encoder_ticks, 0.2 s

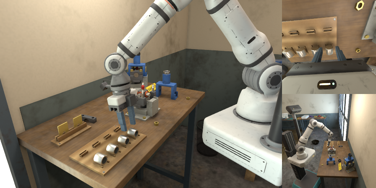R joints -61 34 102 8 52 33, 289 454 51, -16 -7 -98, 38 -93 0, 44. Torso joints 484. Base. Camera -253 770 407, 77 -53 -36, -57 -82 -2
1359,2438,3211,2137,2637,2424,44,484,0,0,2048

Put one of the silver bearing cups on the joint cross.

1358,2456,3217,2140,2613,2420,44,484,0,0,2048
